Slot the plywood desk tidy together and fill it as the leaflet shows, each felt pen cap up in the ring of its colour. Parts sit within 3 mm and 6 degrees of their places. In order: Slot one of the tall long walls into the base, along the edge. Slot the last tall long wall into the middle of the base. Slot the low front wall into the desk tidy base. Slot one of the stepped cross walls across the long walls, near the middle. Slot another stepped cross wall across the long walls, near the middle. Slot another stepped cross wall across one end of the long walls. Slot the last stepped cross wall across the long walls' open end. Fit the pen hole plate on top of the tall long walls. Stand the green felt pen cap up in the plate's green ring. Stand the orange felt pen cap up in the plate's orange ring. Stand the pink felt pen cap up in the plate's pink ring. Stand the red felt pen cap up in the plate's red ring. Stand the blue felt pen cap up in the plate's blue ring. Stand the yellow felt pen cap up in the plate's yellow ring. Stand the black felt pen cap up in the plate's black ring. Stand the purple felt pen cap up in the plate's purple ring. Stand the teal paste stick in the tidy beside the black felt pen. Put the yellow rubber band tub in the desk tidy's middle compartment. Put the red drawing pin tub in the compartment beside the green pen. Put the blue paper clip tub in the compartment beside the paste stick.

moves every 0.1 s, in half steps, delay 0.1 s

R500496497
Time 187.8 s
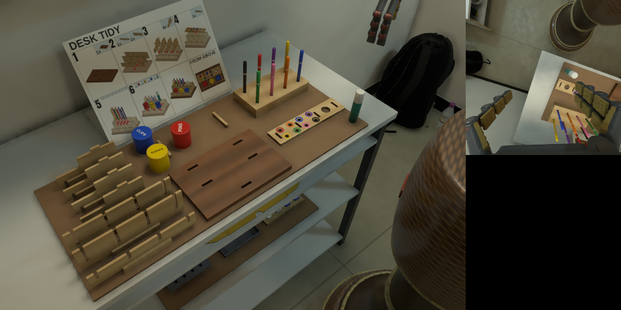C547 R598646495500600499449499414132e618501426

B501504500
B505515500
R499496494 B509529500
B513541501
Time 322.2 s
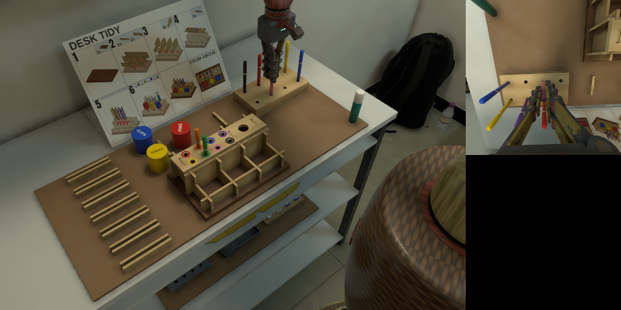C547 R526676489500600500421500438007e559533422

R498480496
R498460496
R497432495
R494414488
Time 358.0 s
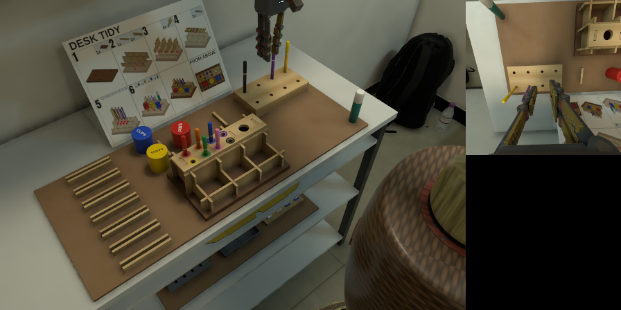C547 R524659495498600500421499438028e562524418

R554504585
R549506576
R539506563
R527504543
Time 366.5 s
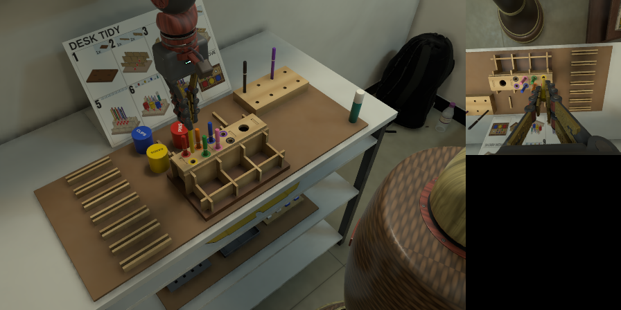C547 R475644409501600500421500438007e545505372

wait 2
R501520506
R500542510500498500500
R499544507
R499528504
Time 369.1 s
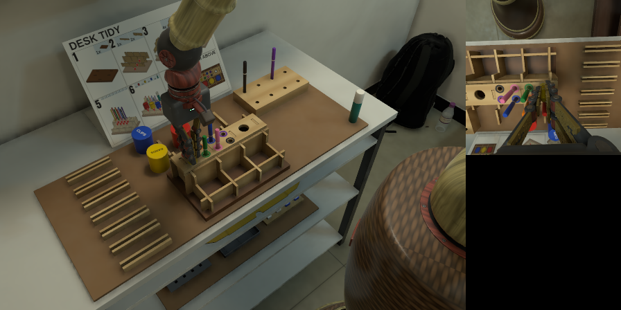C547 R475673410501600499422500438007e531521380

hold
hold
hold
hold
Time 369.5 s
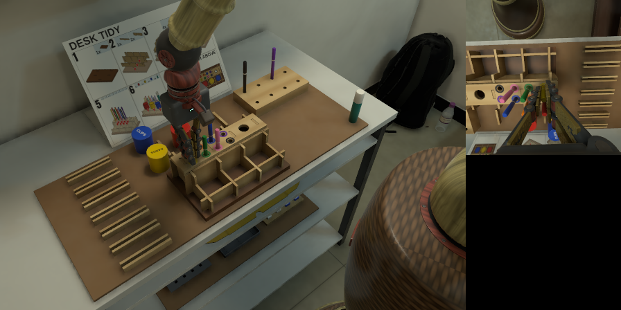C547 R474674410501600499422500438014e531522380

hold
hold
hold
hold
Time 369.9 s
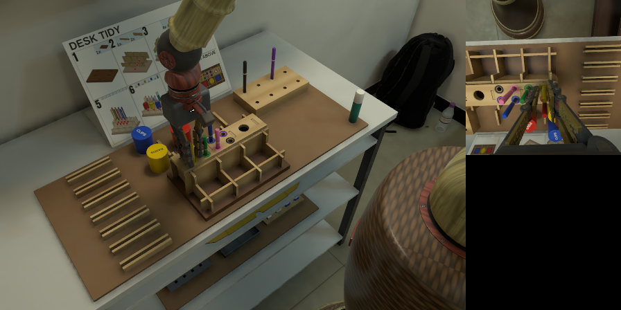C547 R475674410501600499422500438019e531521380

R502482501
R502462501
R503432503
R505414504500500500509
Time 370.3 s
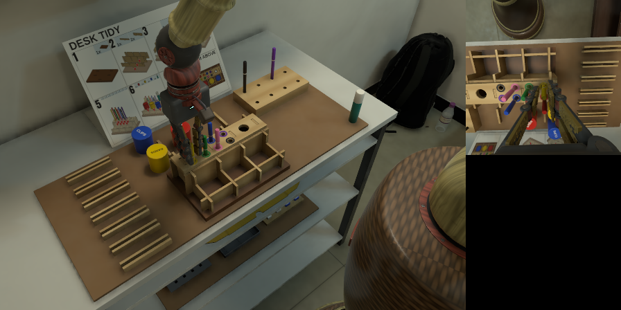C547 R474671410501600499422500438019e533519379

R510422519
R517444537
R525472567500500500500
R534492592
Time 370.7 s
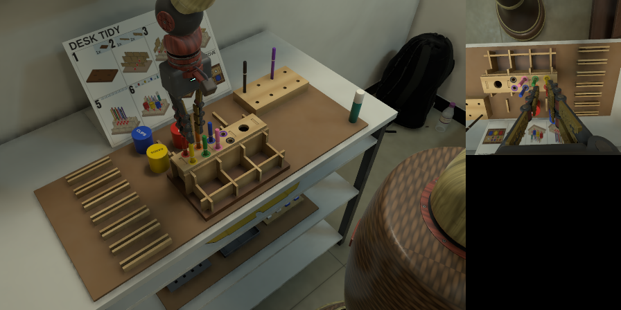C547 R476655414500600500422500437020e540511377

R543504602502500501500
R543506605
R543504605
R542504604504502501500
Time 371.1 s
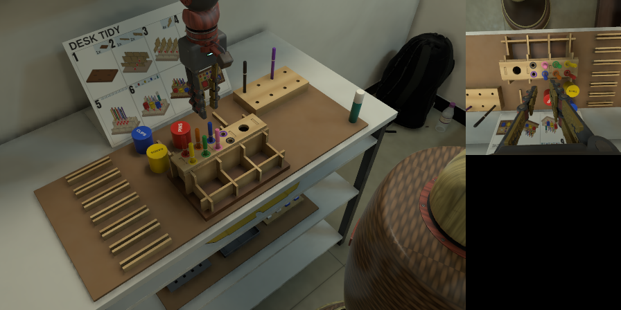C547 R483656435499600500422499438028e544513387

R542504604
R542506604504500501500
R542506604
R540506603504500501500
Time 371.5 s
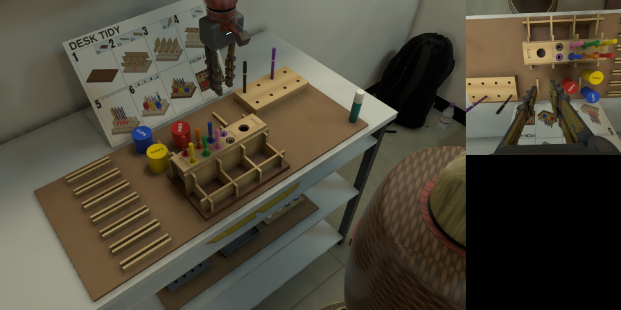C547 R492657457498600501422499438028e547518399

R540506603
R540506600504500501500
R536506589
R532506575
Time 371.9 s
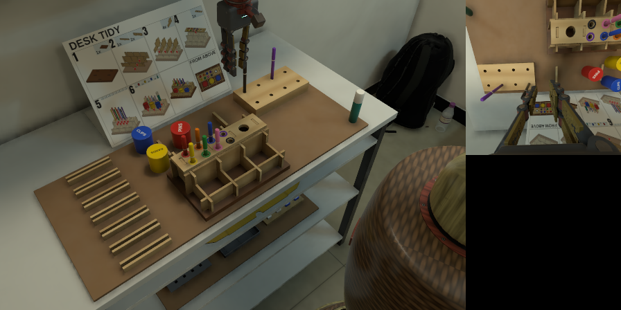C547 R501660480497600502421499438028e551525411

R521504550
R512500530
R504496511504500501500
hold
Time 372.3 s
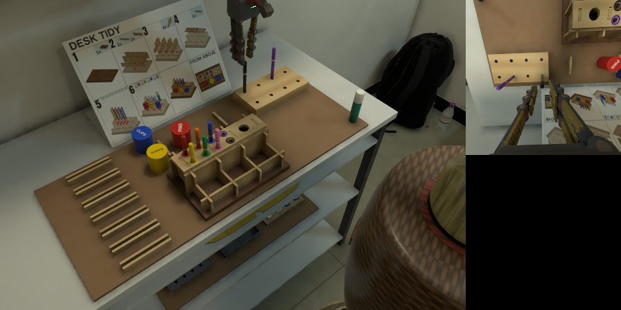C547 R505661493497600502422499438028e553530418

hold
hold
hold
hold
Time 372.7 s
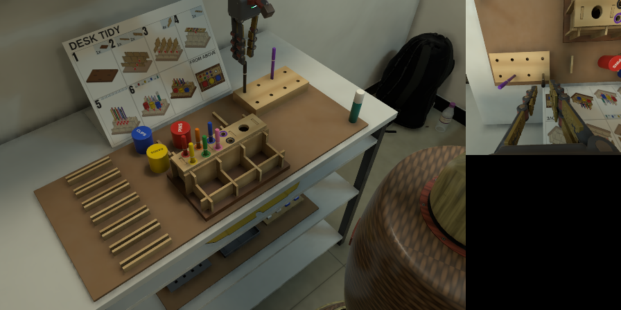C547 R505661493497600504421500438028e553530418

hold
R499496494
hold
R499496494
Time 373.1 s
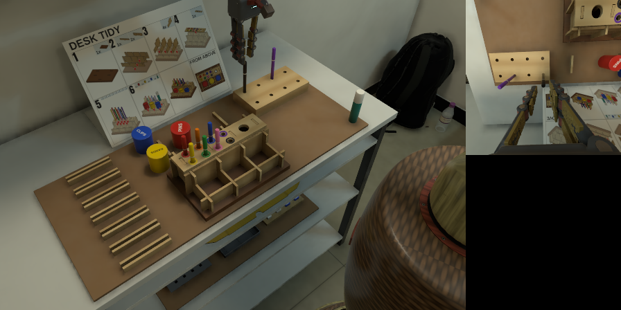C547 R505661493497600504421500438028e553530418

hold
hold
R501502498497500497500
R503510497493502496500
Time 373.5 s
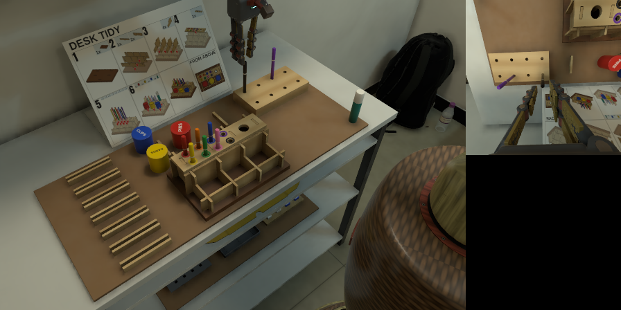C547 R505661493497600504421500438028e553530418

R503530497493502496500
R501546498495500496500
R501552496
R501542496
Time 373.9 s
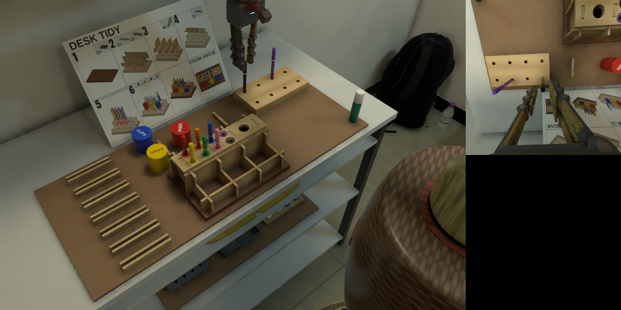C547 R505668493500600499421499439028e550536422

R501528496
R503514497
R503504497
hold
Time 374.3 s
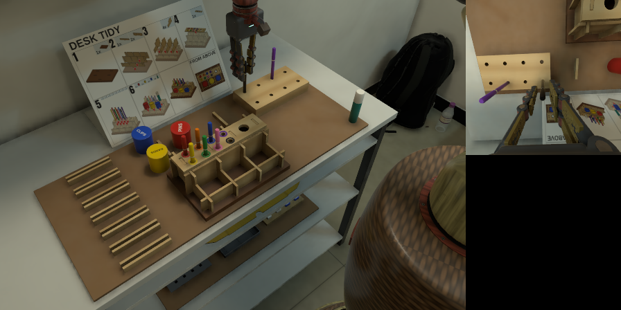C547 R505676493500600499421499439028e549541423

hold
R500496497500500500472
hold
hold
hold
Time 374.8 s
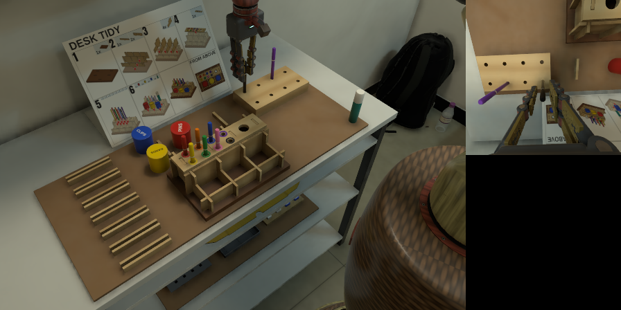C547 R505676493500600499421499439028e549541423

hold
hold
hold
hold
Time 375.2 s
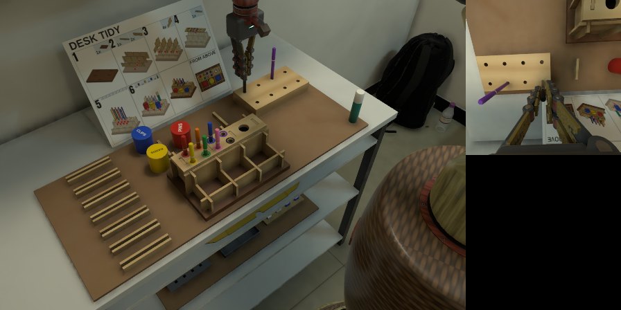C547 R505676493500600499421499439009e549541424

hold
hold
hold
hold
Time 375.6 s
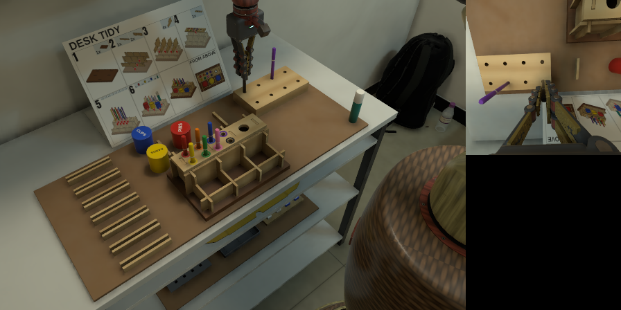C547 R505676493501600499421500439007e549541423

R500482497
R500466497
R499442494
R499428489
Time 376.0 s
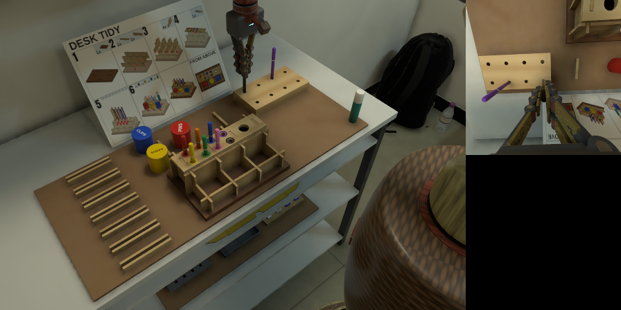C547 R505673493501600499421500438007e550539423

R496432473
R496446458
R493460432
R490462414
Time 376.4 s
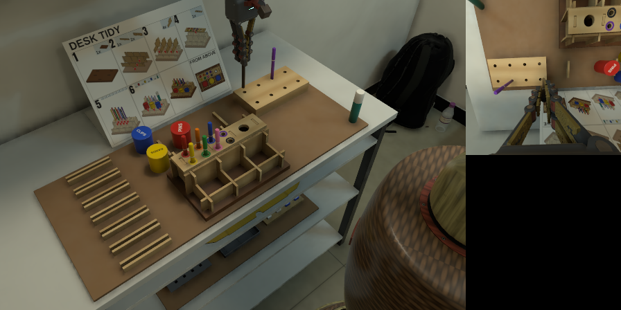C547 R505660488500600499421499439007e552529417

R490460404
R487456405
R489456406
R489458406
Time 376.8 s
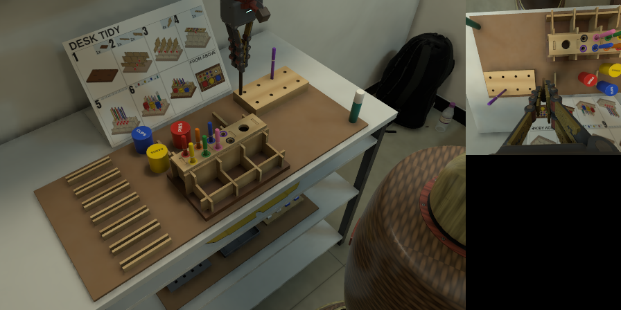C547 R502652469500600500421500438007e553517404

R489464403
R487472399
R488482397
R488490400
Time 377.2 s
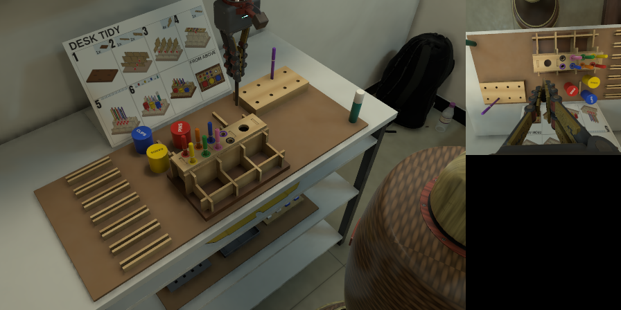C547 R500645448500600500421500439007e555508390

R490494412
R491496428
R495496452
R498496470
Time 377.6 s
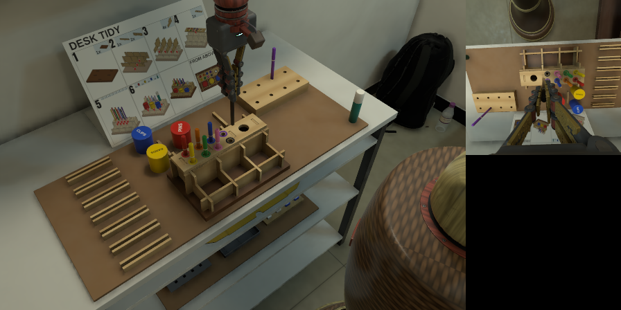C547 R498644429500600500421500439007e556503380

R500496487
hold
hold
hold
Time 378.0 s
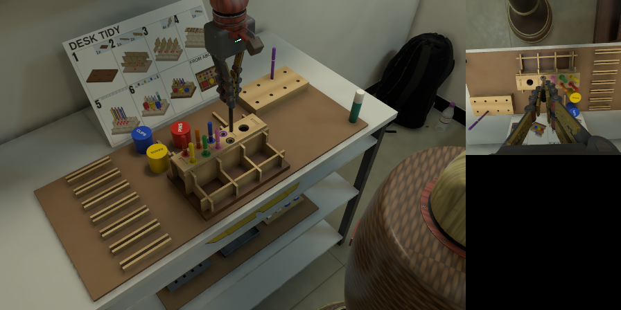C547 R497644425500600499421500439007e556502378

hold
R504498501
hold
hold
hold
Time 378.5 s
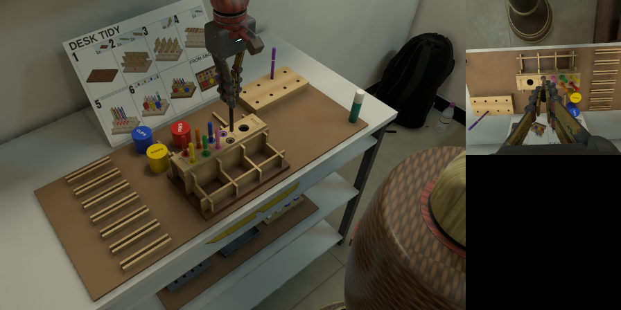C547 R497644426500600499421500439007e556502378

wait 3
R499520504502498501500
R495542509503498500500
R496544507
R497528503
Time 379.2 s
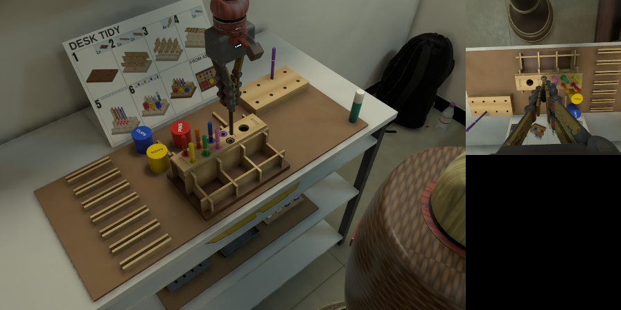C547 R497649427501600500422500438007e553505381

R501514498
R505506497
R504506498
R503508500
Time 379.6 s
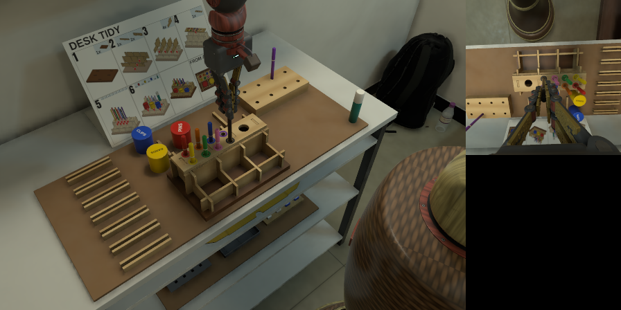C547 R496654427501600500422501438007e551507382

R500506500
hold
hold
hold
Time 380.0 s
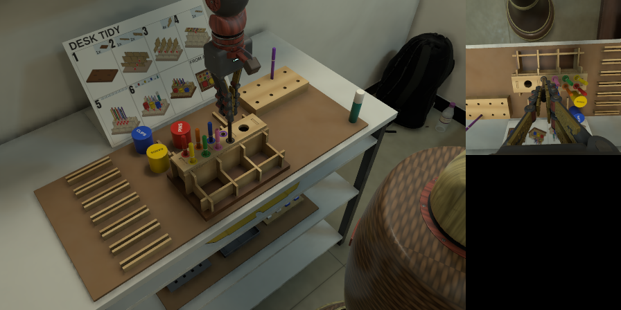C547 R496656427501600500422501438007e550508383

R503514500
R503536500
R501556498
R500560500
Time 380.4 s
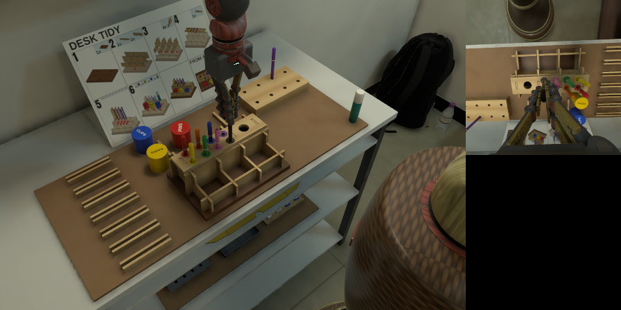C547 R496659427501600500422501438007e549510384

R503554497
R504540498
R504526498
R504514498
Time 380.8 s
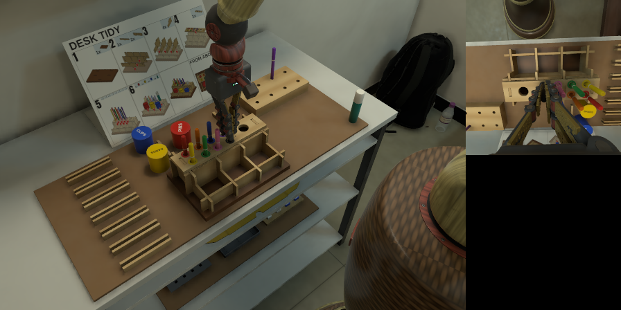C547 R496671427501600500422501438007e544517388

R501504498
hold
hold
R502500501499498502512
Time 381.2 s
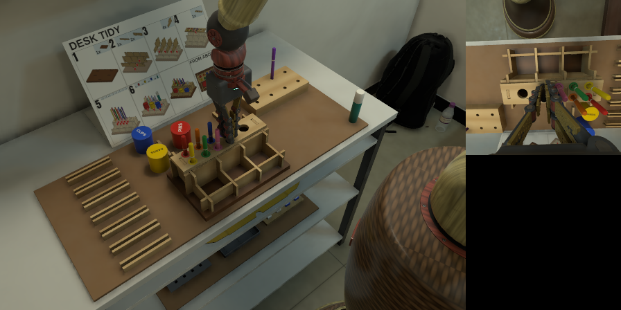C547 R496673427501600500422501438007e543518389

hold
R501500498500500500500
R501500498
hold
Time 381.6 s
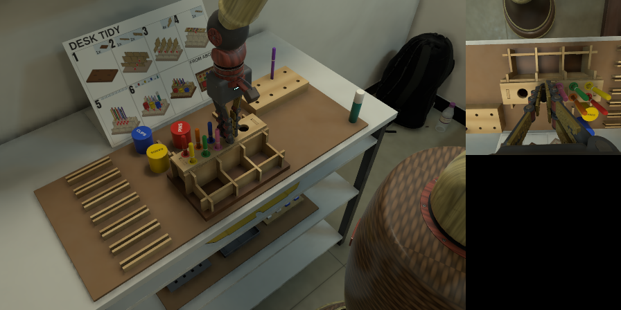C547 R496674427501600500422500437012e543519389

hold
hold
hold
hold
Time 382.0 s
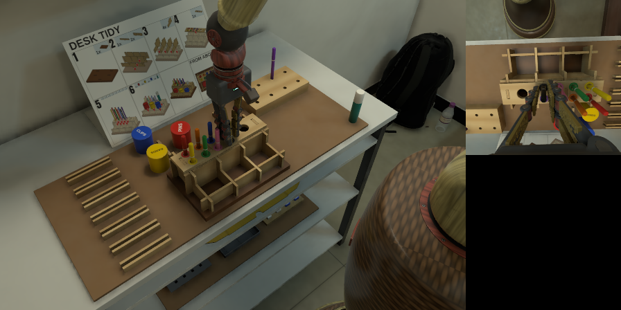C547 R496674427501600500422501437019e543519389

R502482501
R503462500
R503434500
R504416501500500500509
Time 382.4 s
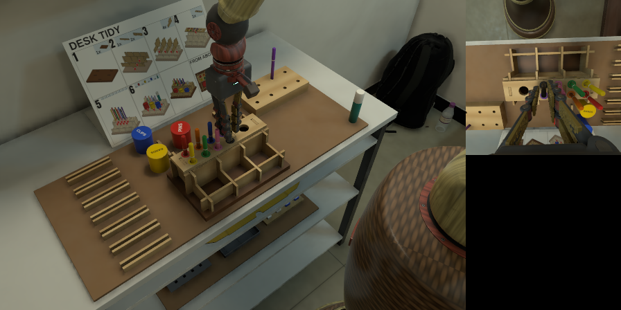C547 R496667427501600500422501437019e546514386

R506420518
R515442535
R527472566500500500500
R534492592
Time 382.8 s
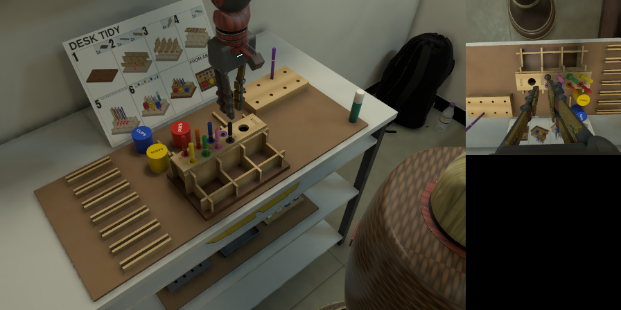C547 R498654432500600500422500437022e551509384

R540504603502502501500
R542506604
R543504602
R543504602503500503500
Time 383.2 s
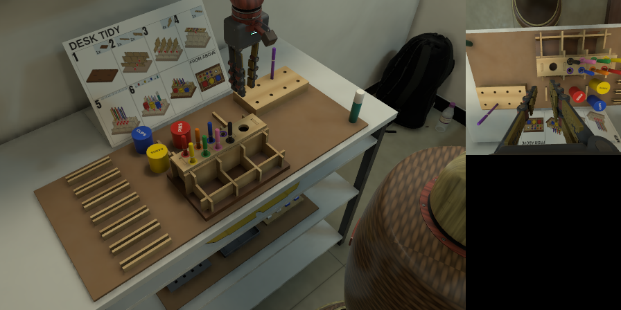C547 R506656454499600500422499438028e554512395

R543506602
R540506603504500501500
R539506604
R540506600
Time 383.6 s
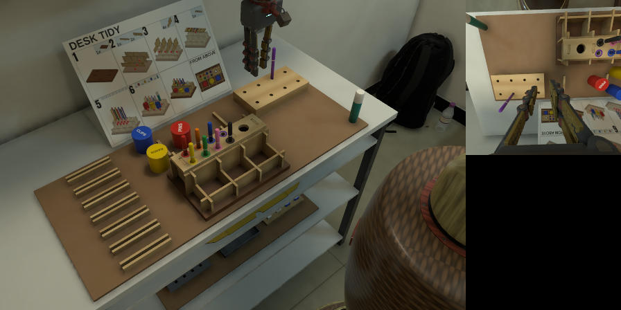C547 R515658477498600501422499438028e558518407

R540506600504500501500
R540506600
R536506589504502501500
R529506575
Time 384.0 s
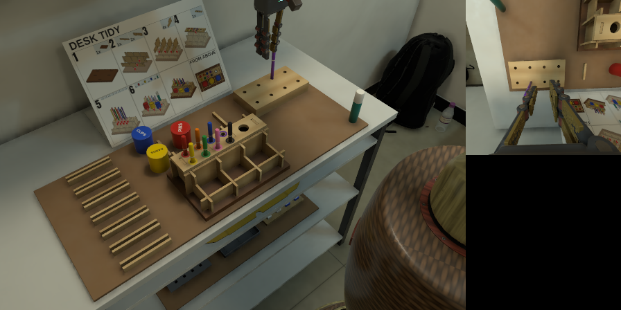C547 R523660499497600502422499438028e561527420

R521504550504500501500
R513500529
R505496509
hold
